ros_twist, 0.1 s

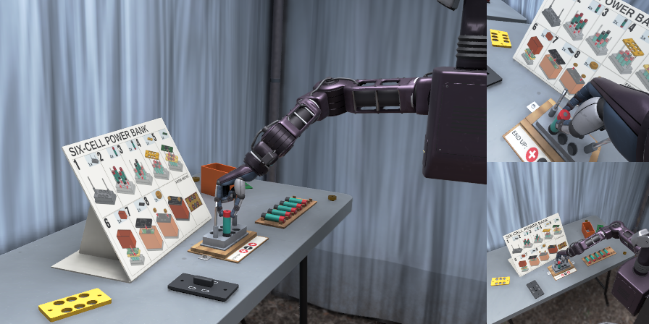R 538 98 91, -2 28 -96, 99 17 3, 6, tips 13 26 105, 13 52 106, 5 37 54, -8 35 48, -18 34 44. Base. Camera 98 1244 505, 32 -92 -23, -94 -34 3

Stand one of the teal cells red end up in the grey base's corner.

twist: {linear: {x: 0.005, y: -0.001, z: -0.036}, angular: {x: 0.00, y: 0.00, z: 0.00}}
gripper: {position: 0.000}
thumb: {thumb_x: 0.000, thumb_y: 0.000, thumb_z: 0.000}
index: {index_x: 0.000, index_y: 0.000, index_z: 0.000}
middle: {middle_x: 0.000, middle_y: 0.000, middle_z: 0.000}
ring: {ring_x: 0.000, ring_y: 0.000, ring_z: 0.000}
little: {little_x: 0.000, little_y: 0.000, little_z: 0.000}
cmd_vel: {linear: {x: 0.000, y: 0.000}, angular: {z: 0.00}}
